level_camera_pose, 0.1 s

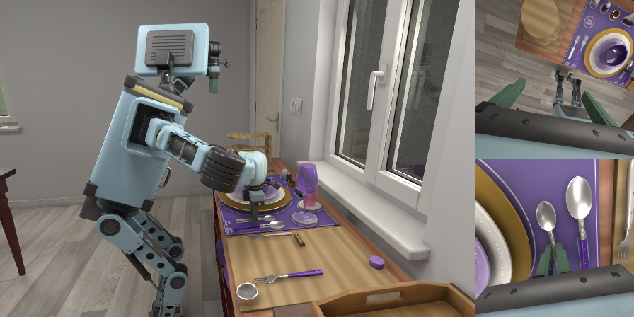R 60 507 902, 0 100 0, 16 0 -99, 8. L -126 54 1418, 0 100 0, 28 0 -96, 110. Base. Camera 524, 0 29 96, 100 1 0
R515627476500600500516500401008 L468514605500600500528500404110 B500500500

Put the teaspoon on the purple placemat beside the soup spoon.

R515628476501600500516500401000 L469514605
